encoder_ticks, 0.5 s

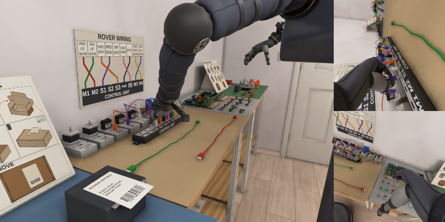R joints 87 82 -92 117 99 -46 13, 466 -276 289, -13 31 -94, 92 39 0, 96, tips 15 -12 123, 21 106 124, 4 106 125, -13 107 122, -28 104 102. L joints -11 72 -30 108 -24 -11 28, 464 382 68, 64 32 -70, -49 87 -4, 2, tips 16 -35 125, 16 -59 125, 7 -45 65, -10 -43 58, -22 -41 52. Torso joints 813. Base. Camera -299 826 335, 80 -54 -25, -55 -83 2
3040,2983,1004,3375,3179,1525,2196,96,15,-12,123,21,106,124,4,106,125,-13,107,122,-28,104,102,1917,2863,1709,3274,1777,1928,2369,2,16,-35,125,16,-59,125,7,-45,65,-10,-43,58,-22,-41,52,813,0,0,2048

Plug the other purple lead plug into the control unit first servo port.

3040,2983,1004,3375,3178,1525,2197,96,15,-12,123,21,106,124,4,106,125,-13,107,122,-28,104,102,1916,2862,1710,3272,1776,1929,2369,0,17,-41,122,17,-53,123,7,-45,64,-10,-43,58,-22,-41,52,813,0,0,2048
